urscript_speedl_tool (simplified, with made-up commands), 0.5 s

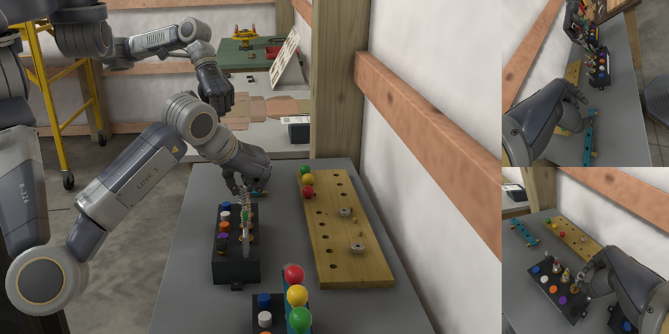R -32 413 776, -13 94 32, 93 0 38, 7, tips 15 31 124, 16 60 125, 7 45 63, -10 43 56, -22 42 51. L -113 384 1094, 0 100 0, -47 0 88, 15, tips 15 -25 124, 16 -68 125, 6 -43 74, -10 -40 66, -21 -39 59. Base. Camera 598, -2 43 90, 100 4 0

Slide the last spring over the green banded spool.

right: speedl(in_tool([-0.007, 0.003, 0.012, 0.00, 0.00, 0.00]), a=5)
right: rq_move(255)
right: set_thumb([0.000, 0.000, 0.000])
right: set_index([0.000, 0.000, 0.000])
right: set_middle([0.000, 0.000, 0.000])
right: set_ring([0.000, 0.000, 0.000])
right: set_little([0.000, 0.000, 0.000])
left: speedl(in_tool([0.000, 0.000, 0.000, 0.00, 0.00, 0.00]), a=5)
left: rq_move(213)
left: set_thumb([0.000, 0.000, 0.000])
left: set_index([0.000, 0.000, 0.000])
left: set_middle([0.000, 0.000, 0.000])
left: set_ring([0.000, 0.000, 0.000])
left: set_little([0.000, 0.000, 0.000])
set_base([0.000, 0.000, 0.000])
